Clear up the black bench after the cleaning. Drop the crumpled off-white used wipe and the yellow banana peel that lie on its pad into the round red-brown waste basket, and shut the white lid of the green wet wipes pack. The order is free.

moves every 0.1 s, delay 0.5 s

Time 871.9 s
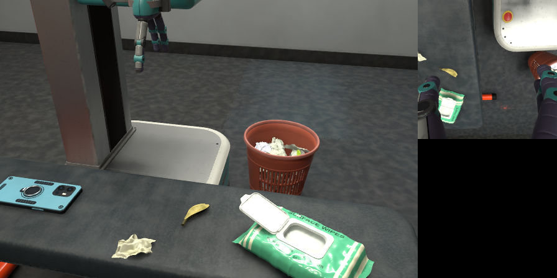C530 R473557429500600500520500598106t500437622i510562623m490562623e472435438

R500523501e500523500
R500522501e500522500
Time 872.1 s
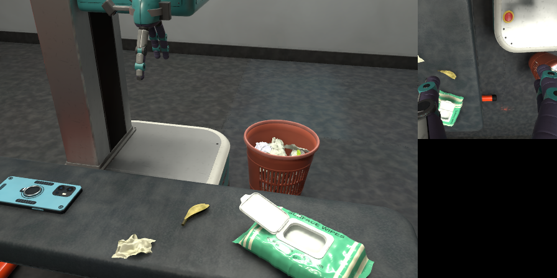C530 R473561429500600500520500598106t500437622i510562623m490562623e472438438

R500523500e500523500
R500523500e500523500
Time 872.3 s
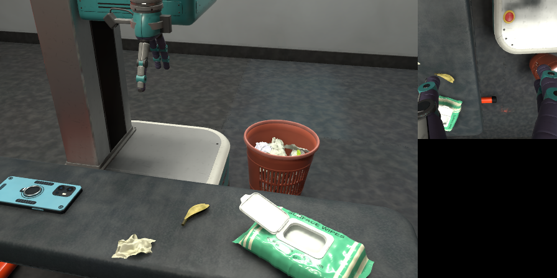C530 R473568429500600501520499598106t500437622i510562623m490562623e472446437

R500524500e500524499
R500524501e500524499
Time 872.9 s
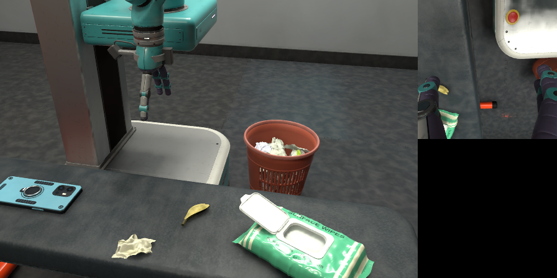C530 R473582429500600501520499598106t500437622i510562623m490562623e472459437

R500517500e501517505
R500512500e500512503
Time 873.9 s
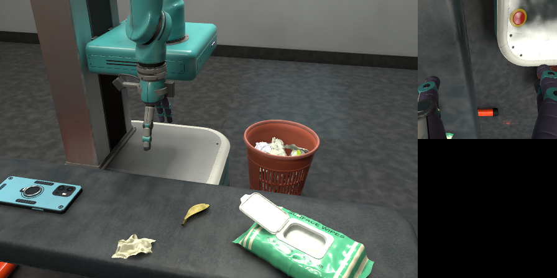C530 R473598429500600500520500598106t500437622i510562623m490562623e472476438

R532492456491513502500t500507499i500490499m500490499
R534492456490513502500t500506500i500489500m500489500
R536492458490512503500t500506500i500490500m500490500
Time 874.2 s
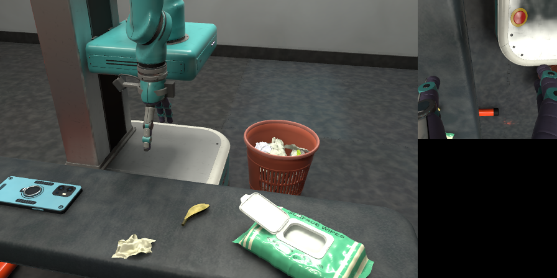C530 R474598426499600498523502597106t500438623i510560624m490560624e475476438

R538492460490512503500t500506500i500495500m500495500
R540492463490512502500t500507500i500496500m500496500
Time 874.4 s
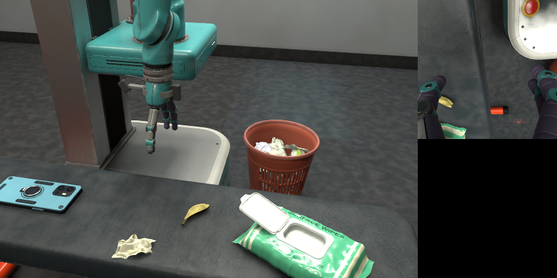C530 R478597420498600494528506596092t500446623i510553624m490553624e477476438

R539493467491512502500t500501500
R533494474492509502500t500507500i500490499m500490499
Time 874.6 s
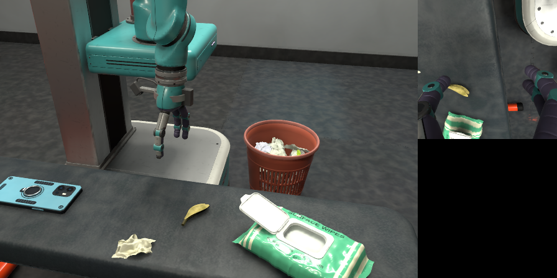C530 R484595411495599488536512592082t500451622i510547623m490547623e482477439

R524496482494506501500t500503500i500499500m500499500
R513498491497503500500t500501500i500499500m500499500
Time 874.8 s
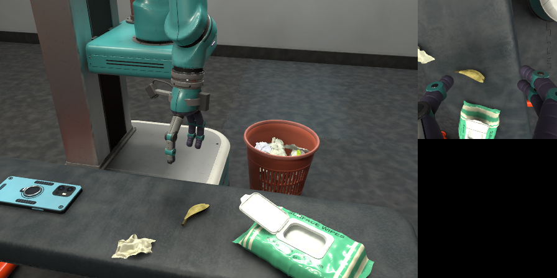C530 R491594402492598482544520588072t500454622i510541623m490541623e487479439

R504499497t500501500i500504501m500504501
Ri500502500m500502500
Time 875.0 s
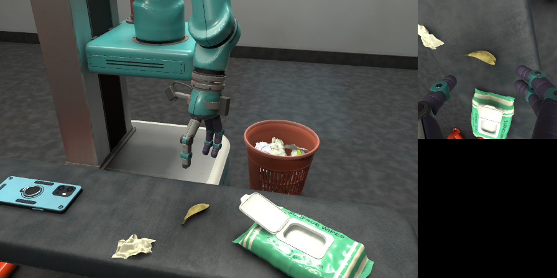C530 R500592394488596476551527582066t500458622i510539623m490539623e493481439

hold
R500501500t500504500i500496500m500496500
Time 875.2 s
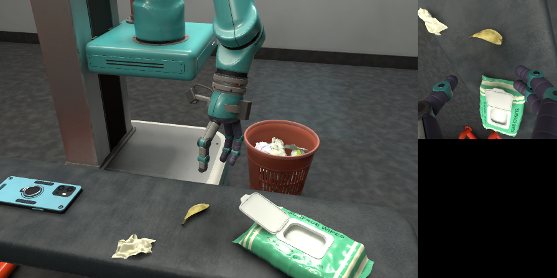C530 R508591387484594471557533575059t500460622i510534623m490534623e499485439

R500507500t500512500i500488500m500488500
R499514499499500499500t500512500i500488500m500488500
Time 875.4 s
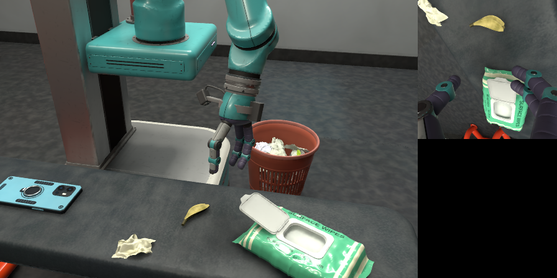C530 R510590385483594470559534574059t500461622i510535623m490535623e500486439

R498520499498500498500t500512500i500488500m500488500
R499525499498500498500t500512500i500488500m500488500
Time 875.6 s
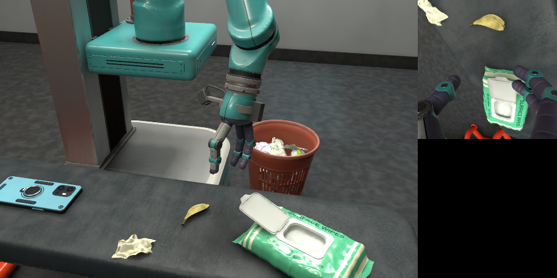C530 R510590385483594470559534574060t500462622i510536623m490536623e500486439

R504529496t500512500i500488500m500488500
R508530494t500507498i500495499m500495499
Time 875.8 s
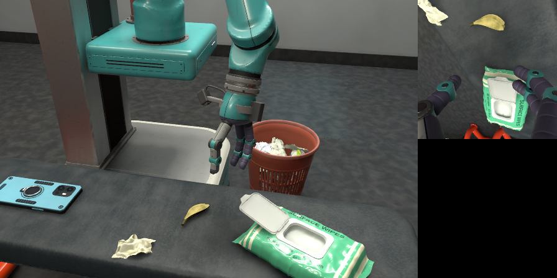C530 R510590385483594470559534574058t500463622i510536623m490536623e500486439

R510526493t500503500i500497500m500497500
R510519493t500506498i500495498m500495498
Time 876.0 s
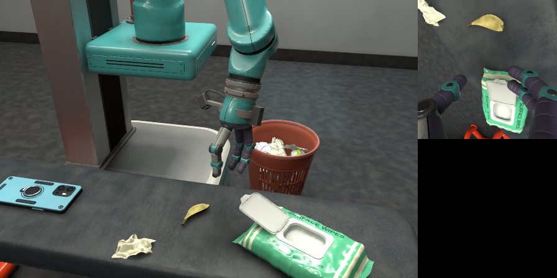C530 R510593385484594470559534573043t500471622i510528623m490528623e500488438

R509506493t500513495i500489496m500489496
R507494494t500501500i500499500m500499500
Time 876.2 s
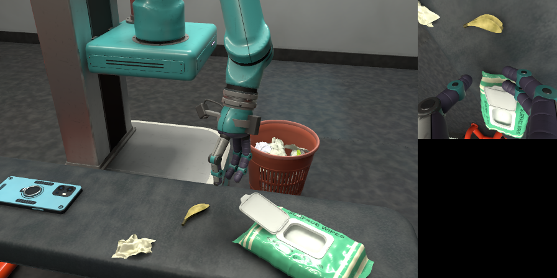C530 R510598385485594468559534573030t500477623i510522623m490522623e501491436

R506484495t500506498i500495499m500495499
R506479496t500509496i500492497m500492497
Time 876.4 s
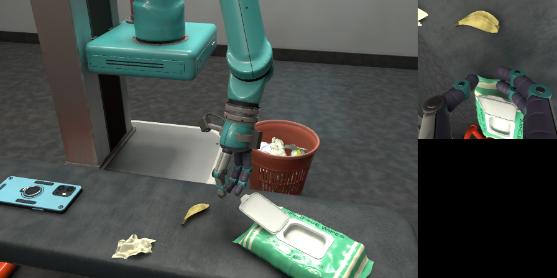C530 R511604384485594468559534573018t500484622i510516623m490516623e502497434

R511475493t500509496i500492497m500492497
R516474488499500499500t500492503i500505502m500505502
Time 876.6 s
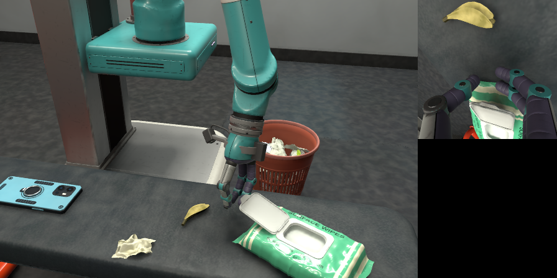C530 R513609382485594468559534573015t500485622i510515623m490515623e504501432

R522478483496500495500t500489505
R526483480493500490500i500507503m500507503
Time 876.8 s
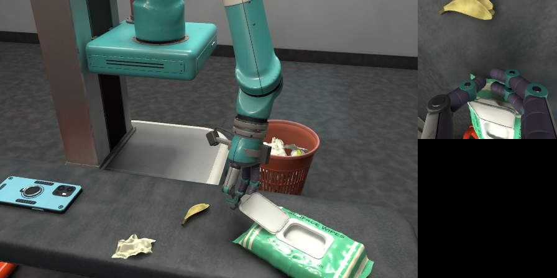C530 R515607381485594468559534573005t500491620i510510621m490510621e504500433

R530490478492500488500
R532497476491500488500
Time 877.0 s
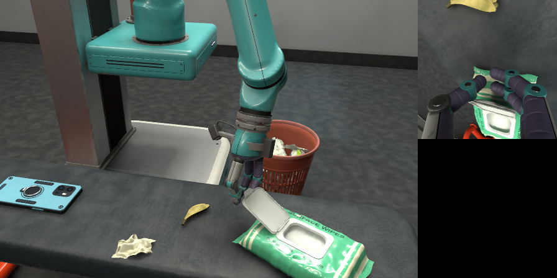C530 R516604380485594468559534573000t500494619i510508621m490508621e504499434

R531506477491499488500
R528514479491499488500
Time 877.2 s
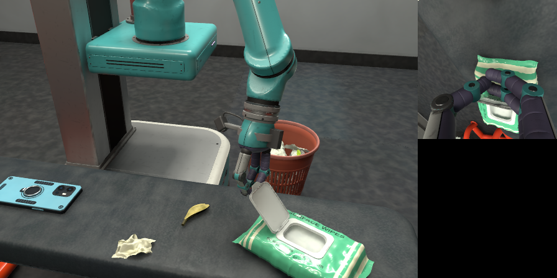C530 R519598378486593467559534573000t500496618i510505620m490506620e505497435

R529518478491500487500
R529518478491500488500
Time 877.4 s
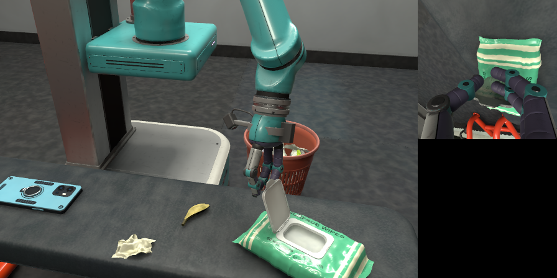C530 R525594373492593463562534571009t500488622i510511622m490511622e505497435

R520518485494500492500
R509518493
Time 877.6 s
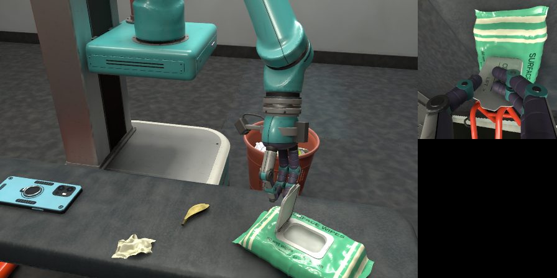C530 R532593368499590457565533569011t500487622i510512623m490512623e506499435

R502520497
R500520499
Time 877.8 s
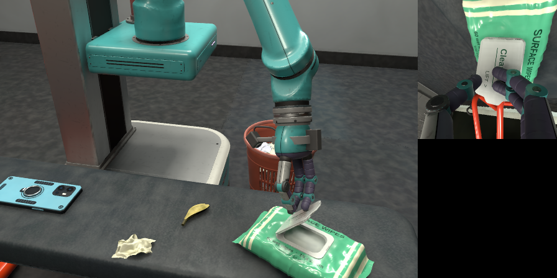C530 R538596363507587452567532567011t500486622i510512623m490512623e507504433

R499517500i500505503
R498513500i500510505
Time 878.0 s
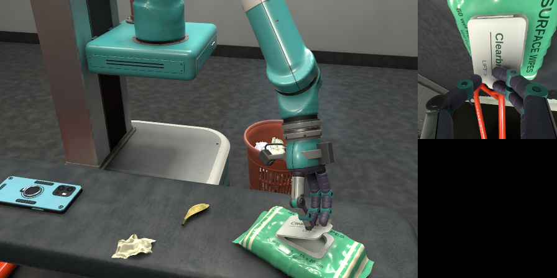C530 R544600359514583446570530565011t500486622i510512623m490512623e509511432

Ri500514507
Ri500516508
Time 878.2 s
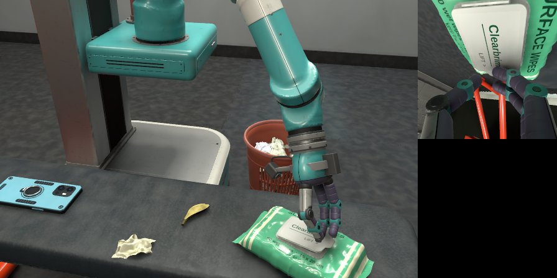C530 R547604357517581445571529564010t500486622i510511622m490512623e509517432

R496509499t500495500i500524508m500505500
R496497499t500487500i500534508m500513500
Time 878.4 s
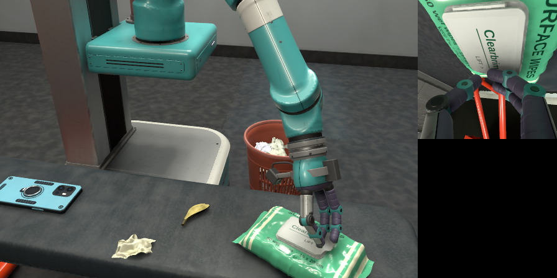C530 R547606357518581444571529565007t500486622i510504618m490512623e510519432

R496485500t500480500i500546505m500521500
R496484503501503500500t500483500i500547502
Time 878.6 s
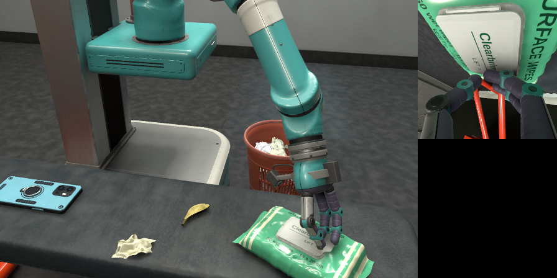C530 R548606357518581444571529565006t500486622i510502617m490512623e510519432

R492490506503507499500i500539495
R486492509505511498500i500502498
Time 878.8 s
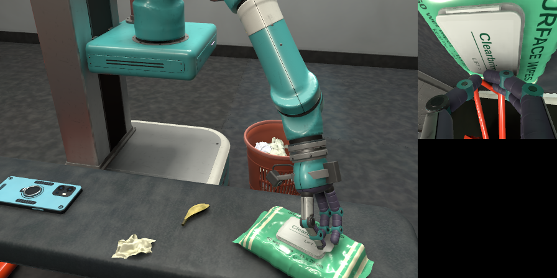C530 R547606357517581444571529564008t500486622i510503618m490513623e510519432

R482491511507515497500i500486500
R479491513508517496500i500481501
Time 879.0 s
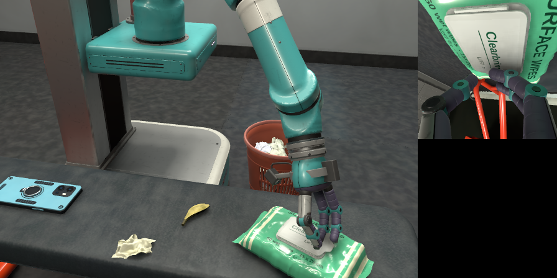C530 R546603357517581445571529564033t500475622i510523624m490523623e509516432

R477492514508517496500
R476492514508517497500
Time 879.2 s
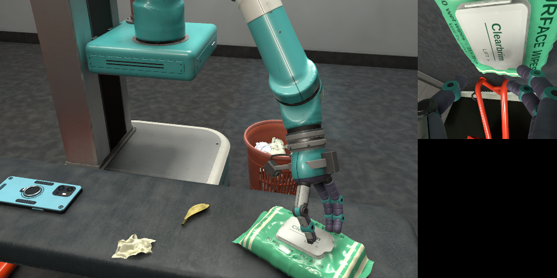C530 R545601357516582445573528562056t500468622i510546624m490531623e509514432

R476494514509517497500
R477495514509518497500
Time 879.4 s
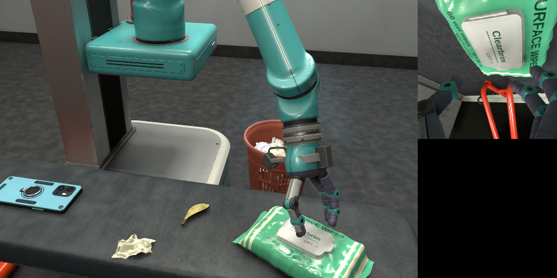C530 R542599360512584447579524557062t500465622i510550622m490533623e508511432

R479497513508518497500
R479498513508517497500
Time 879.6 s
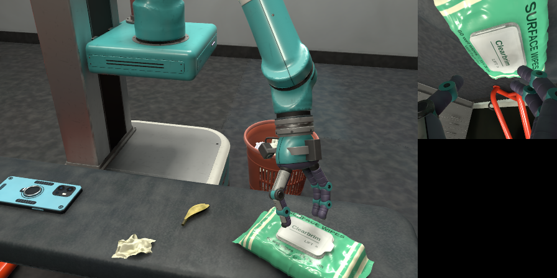C530 R536597363508587451588517545056t500465622i510537623m490534623e506504433

R478499513508517496500
R478499512508517496500
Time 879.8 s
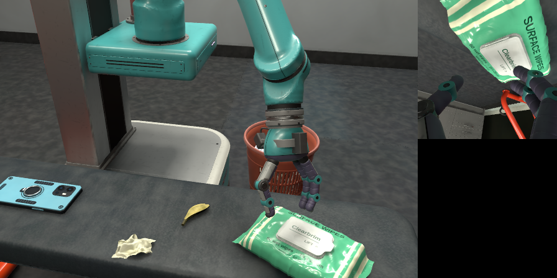C530 R531596366504590456593513535055t500465622i510535623m490534623e504500433

R479501513509517496500
R479501512509517497500
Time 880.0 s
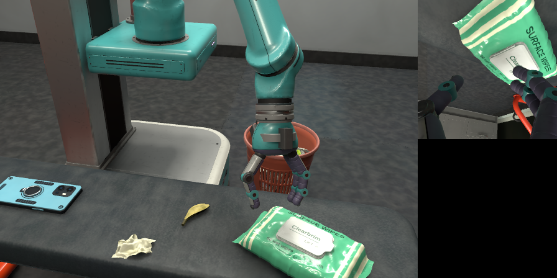C530 R527595369501592461597509523055t500465622i510535623m490534623e503498433

R479502512508517497500
R477504513508518497500
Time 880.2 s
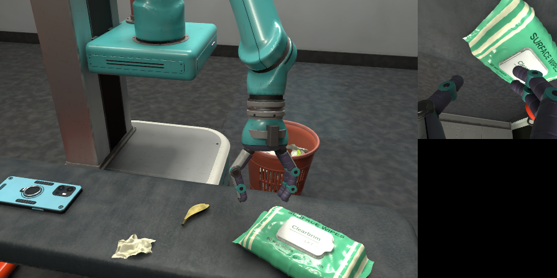C530 R523595371500594465599506514055t500465622i510535623m490534623e502497433

R475505514508518496500
R476506514508517496500
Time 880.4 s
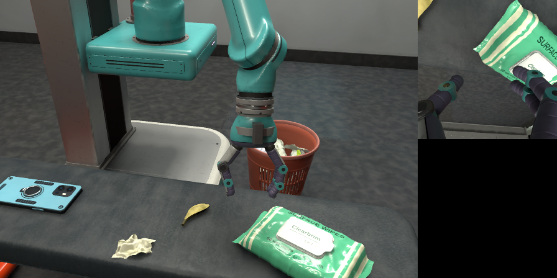C530 R519595374499596471600502502055t500465622i510535623m490534623e499495433

R477506514508517496500
R478507513508516497500
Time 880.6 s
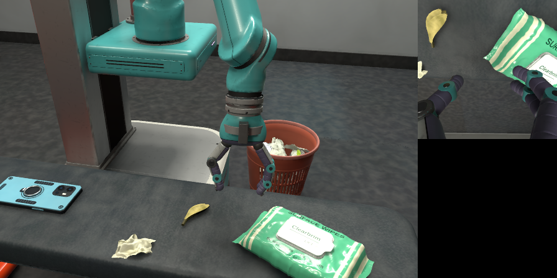C530 R514595377498597477599500489055t500465622i510535623m490534623e497493433

R480506511508514497500
R486505508506511498500
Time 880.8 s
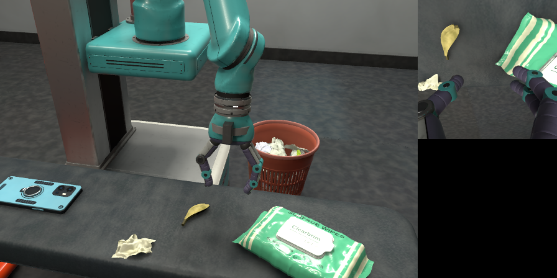C530 R509596380498598483597498476055t500465622i510535623m490534623e495492432

R491503505503507499500
R496502503501504500500
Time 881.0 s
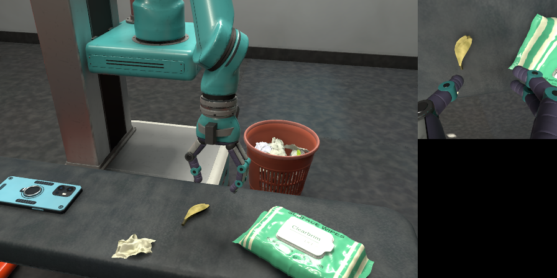C530 R504597383499599488593497464055t500465622i510535623m490534623e491492431

R498501501501501500500
hold
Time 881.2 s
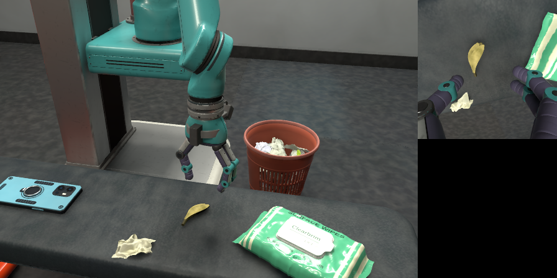C530 R500599386501600494588497453055t500465622i510535623m490534623e488491430

hold
R500512497t500503500i500496500m500496500
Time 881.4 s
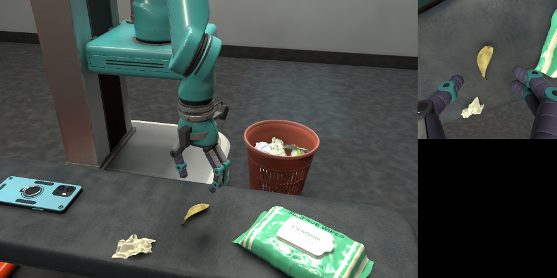C530 R497600388502600498584497446055t500465622i510535623m490534623e486492429

R499525494t500504500i500495500m500495500
R499529494t500504500i500495500m500495500
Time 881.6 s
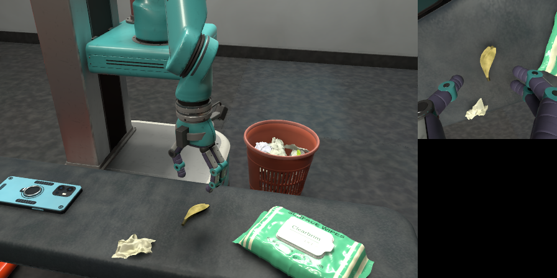C530 R496600388502600499584498445055t500465622i510535623m490534623e485492429

R499527495t500505500i500495500m500495500
R500523496t500505500i500495500m500495500
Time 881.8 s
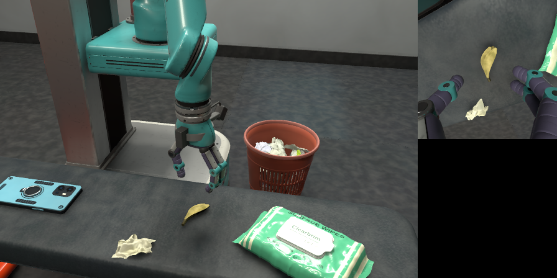C530 R496600388502600499584498445055t500465622i510535623m490534623e485492429

R500519498t500505500i500495500m500495500
R500511499t500505500i500495500m500495500
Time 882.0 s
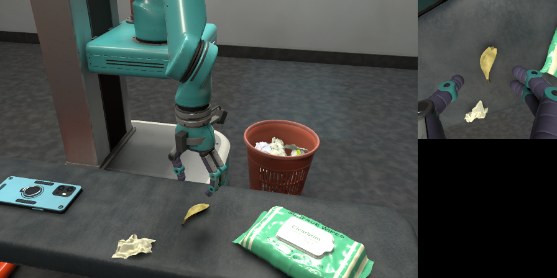C530 R496603387502600499584498445052t500466622i510533623m490532623e485494428

R500505500t500505500i500495500m500495500
R500501500t500505500i500496500m500495500
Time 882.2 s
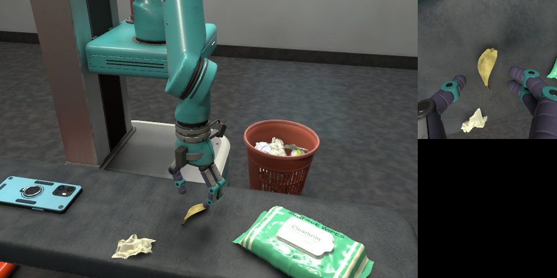C530 R496609386502600499584498445047t500469622i510531623m490529623e485499426

R500501500t500505500i500495500m500495500
R500501500t500505500i500496500m500495500
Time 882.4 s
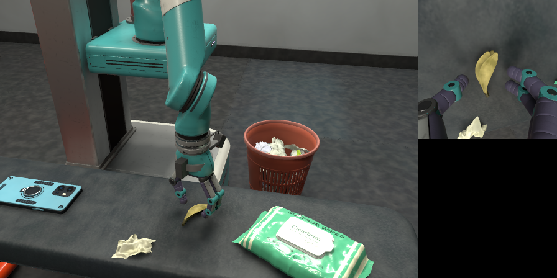C530 R496614385502600499584498445041t500472622i510528623m490527623e486504424

R500501500t500505500i500496500m500495500
Rt500505500i500496500m500495500
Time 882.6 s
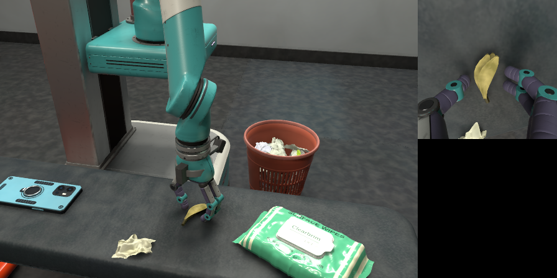C530 R496616385502600499584498445036t500474622i510525623m490524623e486506424

R500501500t500505500i500496500m500495500
Rt500505500i500496500m500495500
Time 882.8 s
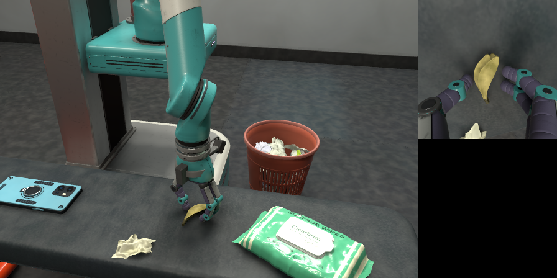C530 R496616385502600499584498445030t500477622i510523623m490521623e486506424

R500502500t500505500i500496500m500495500
Rt500505500i500496500m500495500
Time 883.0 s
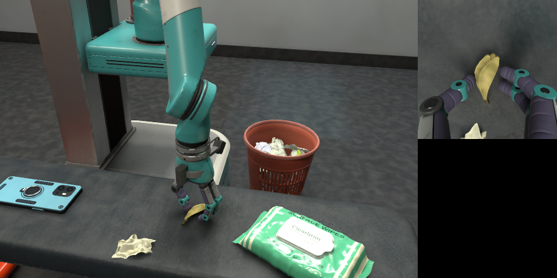C530 R496617385502600499584498445023t500481622i510520623m490518623e486507424

Rt500505500i500495500m500495500
Rt500506500i500495500m500495500
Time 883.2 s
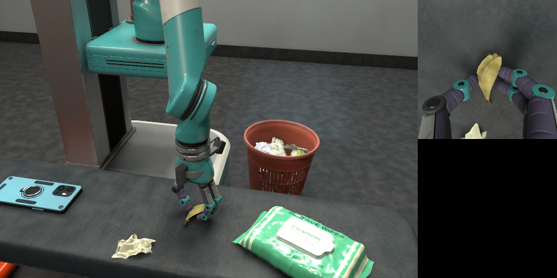C530 R496617385502600499584498445019t500483622i510518623m490516623e486507424

Rt500506500i500495500m500495500
Rt500506500i500494500m500494500
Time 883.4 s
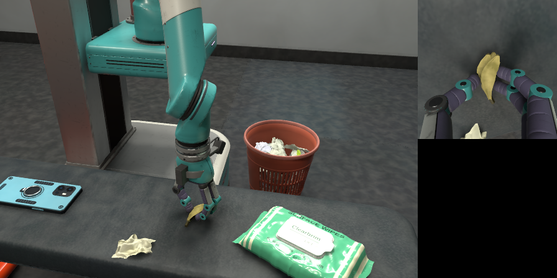C530 R496617385502600499584498445014t500486622i510516623m490512623e486507424

R501502500t500507499m500494499
R501495500t500508499i500493499m500493499
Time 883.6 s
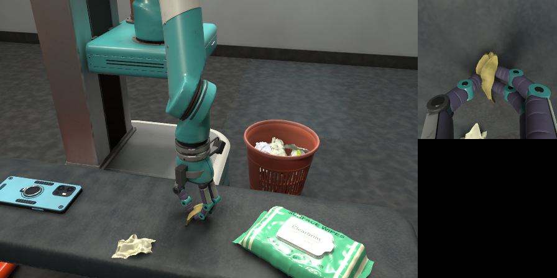C530 R496617385502600499584498445011t500487623i510514623m490510623e486507424

R500486500t500508499i500493499m500493499
R499476500t500502499i500493499m500493499
